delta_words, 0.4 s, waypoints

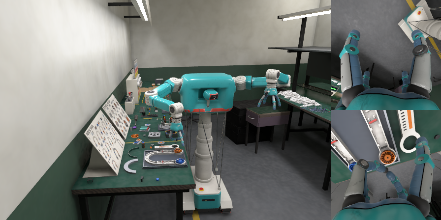R 59 615 1323, 0 100 0, 90 0 44, 8, tips 0 -10 111, 80 0 120, 0 11 111, -81 0 120. L 710 444 1496, 0 100 0, -100 0 -4, 126, tips 0 73 123, 73 0 123, 0 -73 123, -73 0 123. Base. Camera 1516, -1 30 96, 100 2 0

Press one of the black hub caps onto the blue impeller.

R right 8 down 1 near 5 cw 1 close 8t500504498i501500500m500494497r500500500 L right 0t500500500
